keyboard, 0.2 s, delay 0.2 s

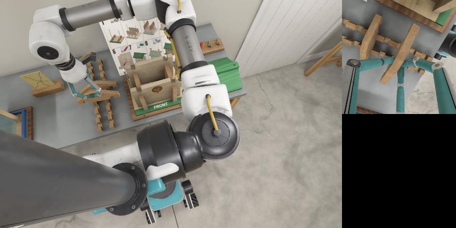R -343 655 351, 0 100 0, 18 0 -98, 10, tips 0 -18 199, 5 7 196, -4 7 196. Base. Camera 792, -3 93 36, 100 3 0

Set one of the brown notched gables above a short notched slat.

> d20 r33 w6 e10 z9 index 1 0 1 middle -2 0 1
